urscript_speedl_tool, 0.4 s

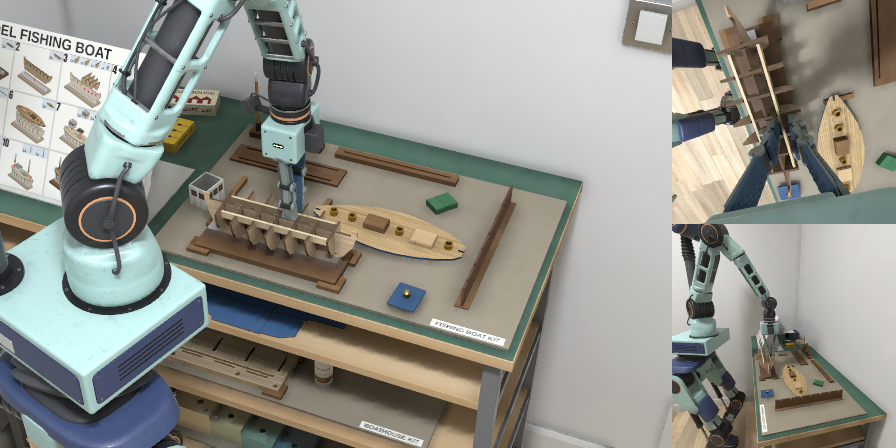R -67 1109 1387, 0 100 1, 38 -1 92, 16. Camera 2017, 0 64 77, 100 0 0

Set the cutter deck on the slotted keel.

speedl(in_tool([0.000, 0.000, -0.012, 0.00, 0.00, 0.00]), a=5)
rq_move(233)
